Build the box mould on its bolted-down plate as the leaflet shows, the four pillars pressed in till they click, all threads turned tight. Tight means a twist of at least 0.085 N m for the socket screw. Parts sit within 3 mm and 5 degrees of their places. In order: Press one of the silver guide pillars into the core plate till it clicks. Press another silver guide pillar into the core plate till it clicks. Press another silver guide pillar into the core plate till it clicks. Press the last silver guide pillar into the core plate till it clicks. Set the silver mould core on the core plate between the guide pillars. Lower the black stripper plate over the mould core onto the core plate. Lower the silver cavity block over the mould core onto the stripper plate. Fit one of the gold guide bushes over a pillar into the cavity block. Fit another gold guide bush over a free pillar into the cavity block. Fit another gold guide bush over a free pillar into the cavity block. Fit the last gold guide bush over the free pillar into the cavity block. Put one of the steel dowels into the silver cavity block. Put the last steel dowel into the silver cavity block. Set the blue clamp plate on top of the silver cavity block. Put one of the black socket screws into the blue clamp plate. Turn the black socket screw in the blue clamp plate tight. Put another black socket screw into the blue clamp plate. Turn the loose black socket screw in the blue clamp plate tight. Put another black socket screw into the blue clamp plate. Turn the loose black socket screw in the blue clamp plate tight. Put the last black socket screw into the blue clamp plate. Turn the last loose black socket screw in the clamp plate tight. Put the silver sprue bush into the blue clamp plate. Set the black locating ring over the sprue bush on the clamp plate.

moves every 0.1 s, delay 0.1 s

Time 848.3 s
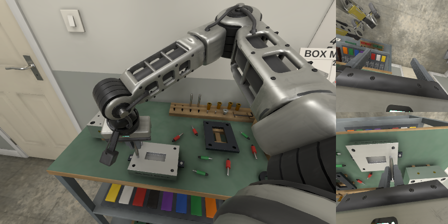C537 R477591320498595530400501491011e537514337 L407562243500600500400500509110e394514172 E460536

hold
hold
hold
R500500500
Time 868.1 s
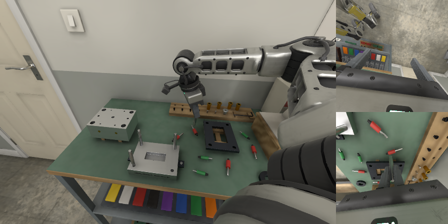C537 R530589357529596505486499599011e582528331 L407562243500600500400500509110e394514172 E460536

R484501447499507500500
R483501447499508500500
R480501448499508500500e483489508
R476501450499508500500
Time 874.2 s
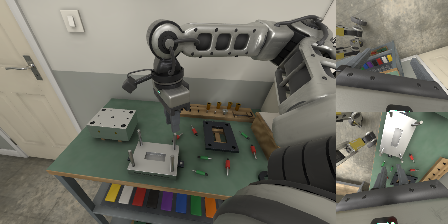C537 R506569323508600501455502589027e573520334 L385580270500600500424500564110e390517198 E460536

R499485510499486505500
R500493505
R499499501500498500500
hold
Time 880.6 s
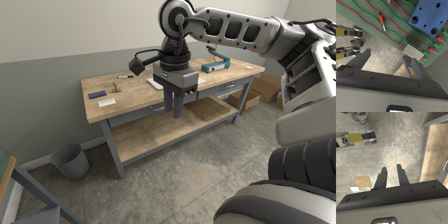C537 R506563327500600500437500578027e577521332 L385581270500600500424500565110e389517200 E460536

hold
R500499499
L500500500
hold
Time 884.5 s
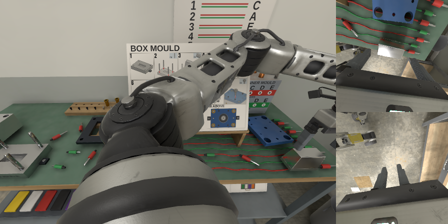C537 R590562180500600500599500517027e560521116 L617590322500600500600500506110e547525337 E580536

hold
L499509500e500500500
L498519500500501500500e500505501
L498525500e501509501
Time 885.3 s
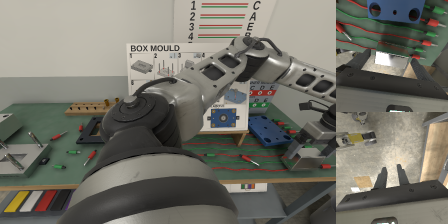C537 R590562180500600500599500517027e560521116 L616602322500600500600500505110e548529337 E580536

L500522500
L500514500
L500506500
hold
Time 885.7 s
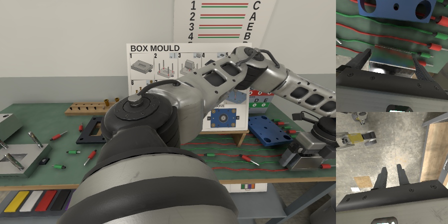C537 R590562180500600500599500517027e560521116 L616611322500600500600500505110e549534336 E580536

hold
L500500500500500500460
L500500500500500500460
L500500500500500500460
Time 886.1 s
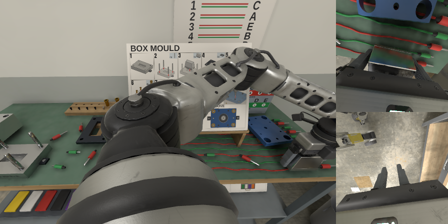C537 R590562180500600500599500517027e560521116 L616612322500600500600500505090e549534336 E580536

L501500500500500499490
L501500500500500500490
L501500500500500500490
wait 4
L501497500
L501495500
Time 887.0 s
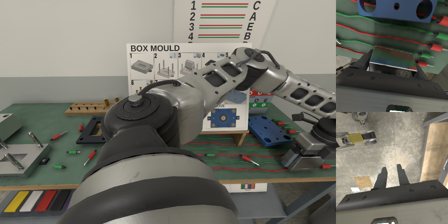C537 R590562180500600500599500517027e560521116 L616612322499600500600501505091e549534336 E580536

L501493500
L501490501
L502480502
L503467503
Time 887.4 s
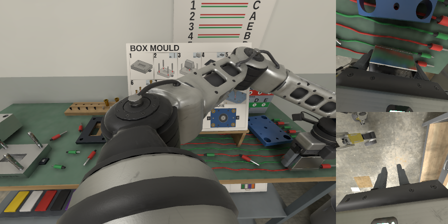C537 R590562180500600500599500517027e560521116 L615611322499600500600501505091e548534336 E580536

L505453503e495478501
L505442505e496476500
L505441506500500499500e497479499
L505444507e498479497
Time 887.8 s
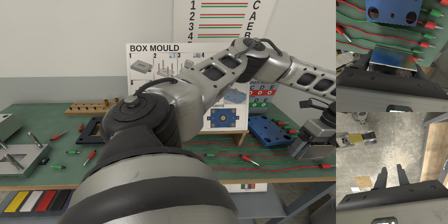C537 R590562180500600500599500517027e560521116 L617597324499600500600501505091e547528336 E580536

L505448507e500480494
L505446506e501480492
L505446506e502481490
L505446506e504480487
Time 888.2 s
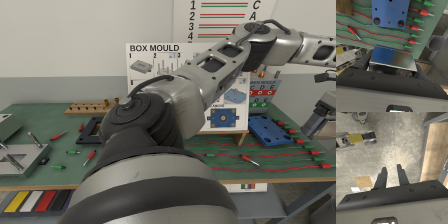C537 R590562180500600500599500517027e560521115 L619580327499600500600501505091e547521334 E580536

L504449507e505482486
L503452506e505485485
L503459504e506488485
L502467502e505490486
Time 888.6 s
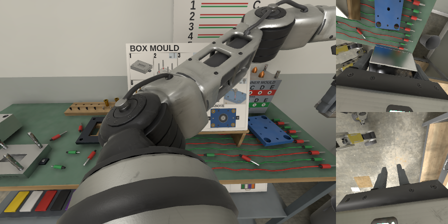C537 R590562180500600500599500517027e560521115 L621561330499600500600501505091e549514329 E580536

L501479501e503494491
Le501496495
hold
L498492499
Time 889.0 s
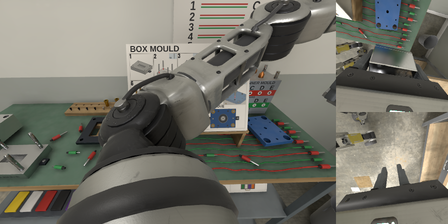C537 R590563180500600500599500517027e560521115 L622552332500600500600500505091e551513326 E580536

B499500500
B495500503
B488500507
B479500512
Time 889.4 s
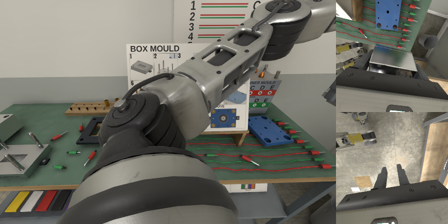C537 R590563180500600500599500517027e559521115 L622553332499600500600501505091e551512326 E580536

B470499517
B462499522
L497491499 B455499527
B449499531
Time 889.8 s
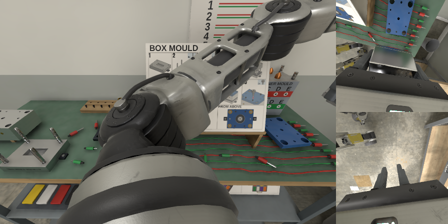C537 R590563180500600500599500517027e559521115 L622553332499600500600501505091e551513326 E580536

R498499500 B443498534
L497491499 B438498536
B434498538
B431498540
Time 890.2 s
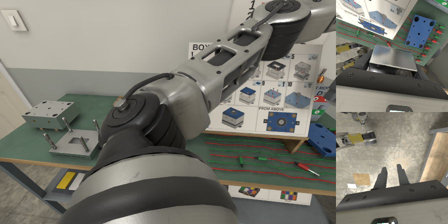C537 R590563180500600500599500517027e560521116 L622553332499600500600501505091e551513326 E580536

B429497542
B429497542
B429497542
B431497541
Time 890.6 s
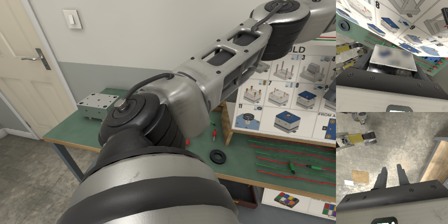C537 R590563180500600500599500517027e560521115 L622553332500600500600500505091e551513326 E580536

B433497539
B437498537
B442498534
B448499531
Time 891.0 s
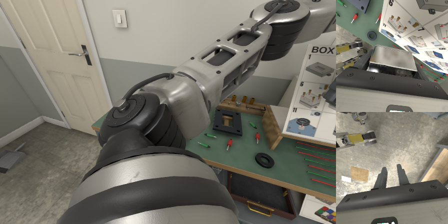C537 R590563180500600500599500517027e558521116 L622553332500600500600500505091e547513326 E580536

B454499527
B461499523
B469499519
B477500514
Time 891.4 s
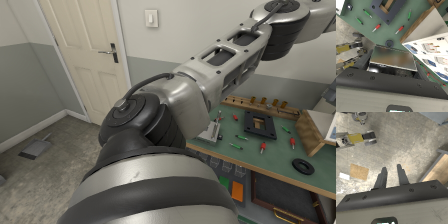C537 R590563180500600500599500517027e560521115 L622552332500600500600500505091e551513326 E580536

R500500498 L500492498 B485500509
L500492498
B502500506
R500501499 B507500514
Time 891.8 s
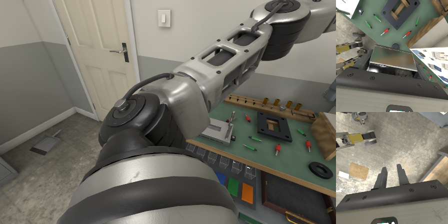C537 R590563180500600500599500517027e560521115 L622552332500600500600500505091e552513326 E580536

B511500525
B515501535
R499499500 L497492500 B519501545
B522501553
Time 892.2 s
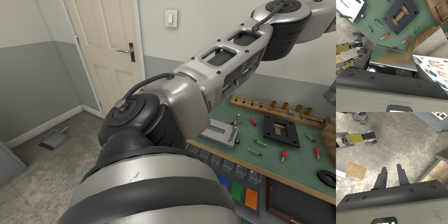C537 R590563180500600500599500517027e560521116 L622552332500600500600500505091e552513326 E580536

L498492501 B525501561
B528502567
L498492500500499500500 B531502573
R499500500 B533503577
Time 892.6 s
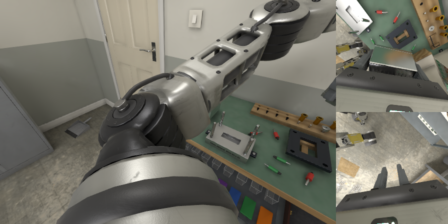C537 R590563180500600500599500517027e560521116 L621552332500600500600500505091e551513326 E580536

L498492499 B534503579
B534503580
B534502581
B534502580
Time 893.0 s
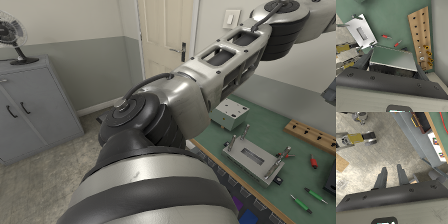C537 R590563180500600500599500517027e560521116 L621553332499600500600501506091e551513326 E580536

B533502577
B531502572
B528502567
B525502560
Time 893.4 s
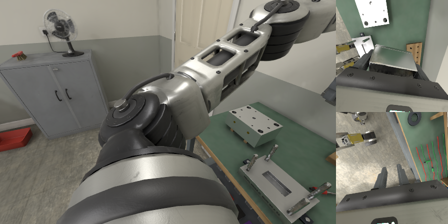C537 R590563180500600500599500517027e560521116 L621553332499600500600501506091e551513326 E580536

L498491498 B522501552
B519500544
B515500535
R498499498 L498491497 B511500524
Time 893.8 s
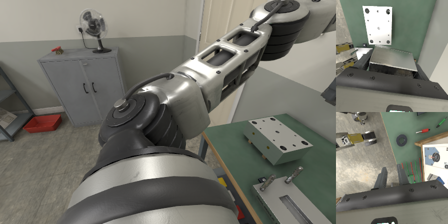C537 R590563180500600500599500517027e562521117 L621553332499600499600501506091e550513327 E580536

L498491497 B506500514
R498499497 L499491496
L499491497
hold
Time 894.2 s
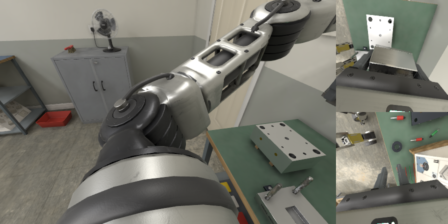C537 R590563180500600500599500517027e560521115 L622553332499600500600501506091e551513326 E580536

hold
hold
hold
hold
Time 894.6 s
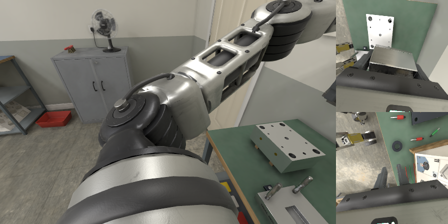C537 R590563180500600500599500517027e559521115 L622553332499600500600501506091e552513326 E580536

L499492499 E497500
E482500
E457500
E427500
E398500
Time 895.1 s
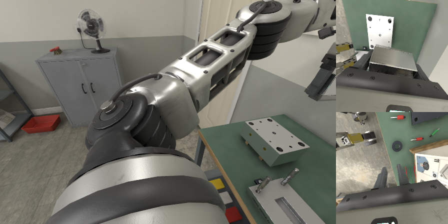C537 R595563189500600500596500527027e571521121 L611553343499600500599501516091e542513330 E574536

E372500
E352500
E339500
E333500
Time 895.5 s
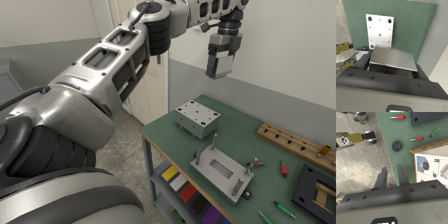C537 R602563241500600500568500573027e617521171 L536553382500600499576501565091e484513334 E543536

E335500
E344500
E360500
E382500
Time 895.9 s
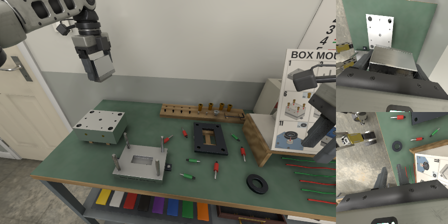C537 R572563301500600500505500600027e628521257 L430553366500600499516501599091e421513296 E502536

E410500
E442500
hold
hold
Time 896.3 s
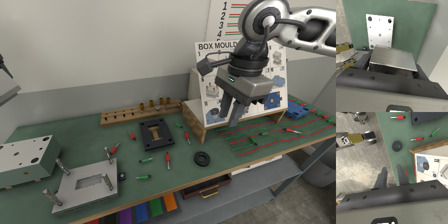C537 R540563321500600500468500595027e608521301 L385553329500600499479501598091e402513261 E481536

hold
hold
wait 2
L503492497500501500500
L511496494500505500500
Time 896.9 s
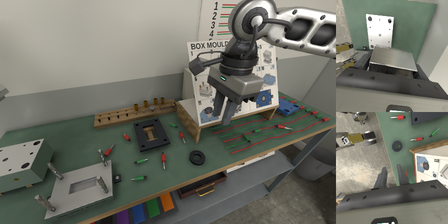C537 R538563322500600500466500594027e607521303 L383553326501600499476501597091e401513258 E479536

L521501490501510500500
L527503487501513500500
L527503485500514500500
L527503486500514500500
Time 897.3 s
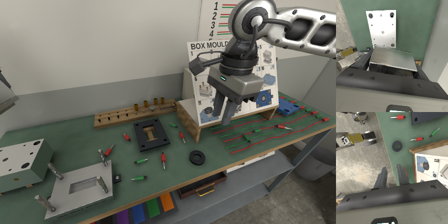C537 R538563322500600500466500594027e607521303 L391557322500600499491501600091e396513252 E479536

L527504487500514500500
L527504487500514500500e494499489
L527504487500514500500e495499491
L527503487501514500500e495500492
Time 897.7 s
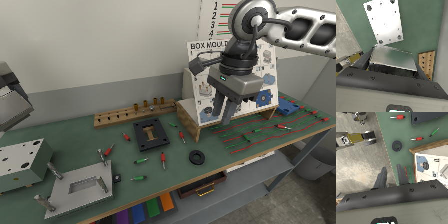C537 R538563322500600500466500594027e607521303 L402562317500600499512501599091e392514247 E479536

L527504487500514500500e496502494
L527505487500514500500e498501497
L527505487500514500500e498500496
L527504486500514500500e498501497
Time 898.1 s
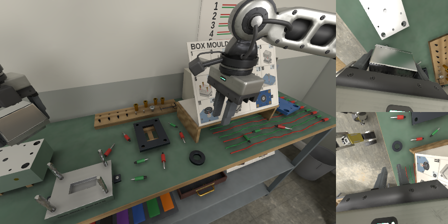C537 R538563322500600500466500594027e607521303 L413567312500600499533501594091e390515244 E479536

L527505486500514500500e499501499
L526505487500513500500e501499501
L526505488500513500500e501500502
L526506488500514500500e502499503
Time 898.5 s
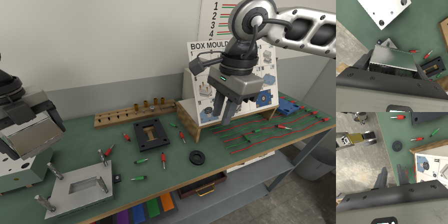C537 R538563322500600500466500594027e606521303 L423572307500600500549500587091e389517244 E479536

L525507488500514500500e502501504
L521509489500514500500e501504504
L519510491501514500500e501504504
L516513492500514500500e502503505
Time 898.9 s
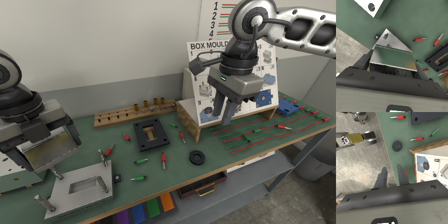C537 R538563322500600500466500594027e606521303 L434579303500600500568500573091e390518246 E479536

L515515492500514500500e502505506
L512516494500514500500e502507506
L509517495500514500500e501508505
L506520497500513500500e501510505
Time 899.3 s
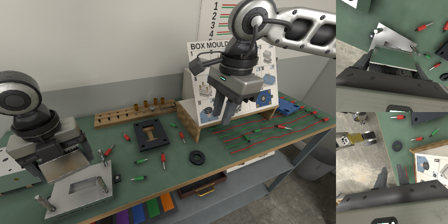C537 R538563322500600500466500594027e606521303 L440589300500600500582500557091e391521248 E479536

L504521497500513500500e501510505
L503520498501513500500e501510504
L501515499501511500500e501508503
L500506499500506500500e501504502
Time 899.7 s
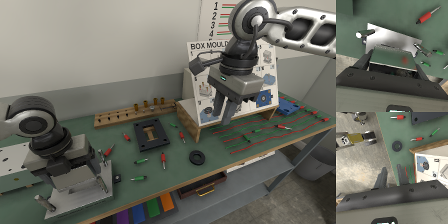C537 R538563322500600500466500594027e606521303 L441599299500600500591500542091e391527251 E479536

L500497500e501500501
Le501497500
hold
L501492499
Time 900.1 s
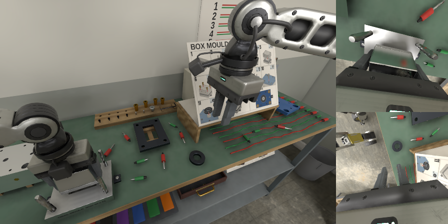C537 R538563322500600500466500594027e606521303 L441603299500600500593500537091e391529251 E479536

hold
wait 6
L500494499
L500496498
L500498498
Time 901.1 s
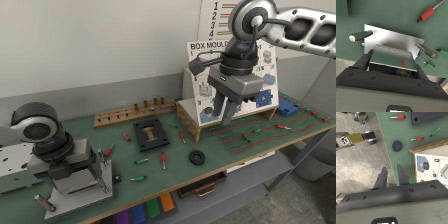C537 R538563322500600500466500594027e606521303 L441602299500600500593500537091e391529251 E479536

L500498499
L500498500
L500499500
hold
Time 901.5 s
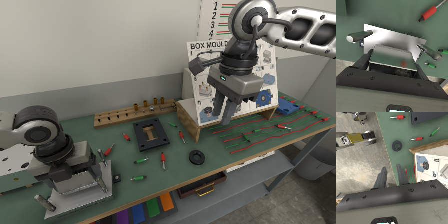C537 R538563322500600500466500594027e606521303 L441604299500600500593500537091e391530251 E479536

hold
hold
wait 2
L501496499
L501498499
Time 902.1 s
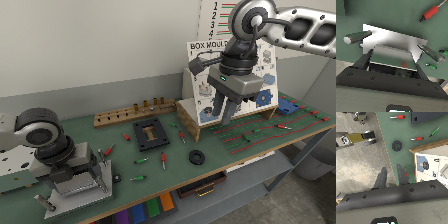C537 R538563322500600500466500594027e606521303 L441606299500600500593500537091e391530251 E479536

L501499499
L501497500
hold
hold
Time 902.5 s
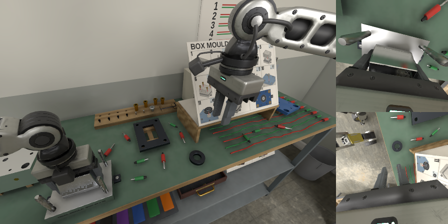C537 R538563322500600500466500594027e606521303 L441607299500600500593500537091e391531252 E479536

L500500500500500500516
hold
hold
hold
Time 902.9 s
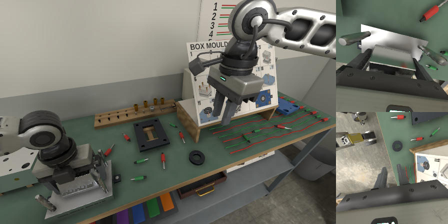C537 R538563322500600500466500594027e606521304 L441607300500600501593500537107e390531252 E479536

R500503505500501500473 L500496498e500494499
R501509514499503500500 L500485498500500500500
R502514521499504500500 L500471500
R501514521499504499500 L500459500
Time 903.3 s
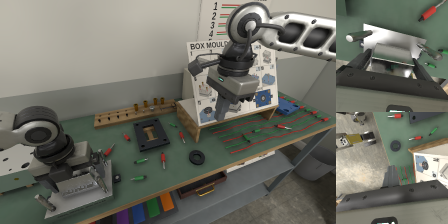C537 R538565326500600499468501595000e606522304 L441603299500600500593500537107e390529251 E479536

R500510516 L500462499
R500504507500501500500 L500477499
L502483500499497499500
L506474501498491496500e503487499
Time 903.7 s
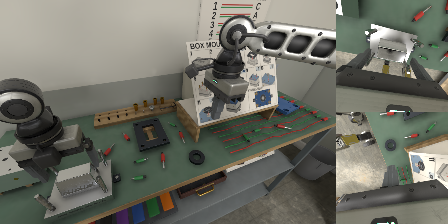C537 R538569331501600499471502596000e604523306 L441590299500600501593500537107e390523249 E479536

L519472504496485494460
R501500500 L536483510495481492460
L548499513495481492460
L552510514496483492460e525505531
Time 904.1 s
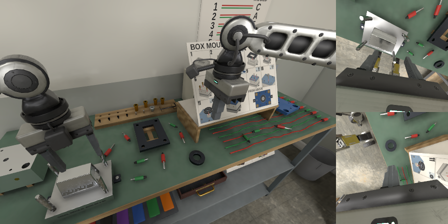C537 R538569331501600499471501596000e604523306 L452581302510599496581494558067e393519252 E479536

L553515514496484492460e527506530
L552517514496484493468e528510529
L552518515497484493500e529511527
L553518515497485493500e531512525
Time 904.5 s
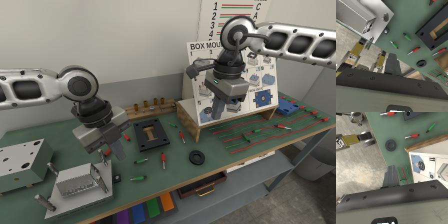C537 R538569331501600499471501596000e604523306 L474587308521598494564491576000e405522266 E479536

L552517515497485493500e532513523
L552517515497484493500e533515521
L548515514497485493500e530515517
L540513512498488494500e526514513
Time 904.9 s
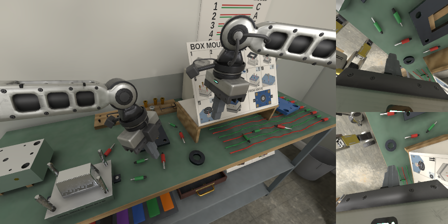C537 R538569331501600499471501596000e604523306 L494594314531595495547489588000e419528276 E479536

L527509509499492496500e518510508
L512505505e508503503
L502501502
hold
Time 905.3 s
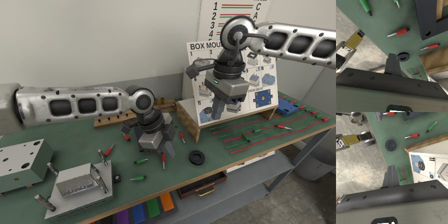C537 R538569331501600499471501596000e604523306 L506598318537593497535489593000e427532280 E479536

hold
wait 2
L499500500
hold
hold
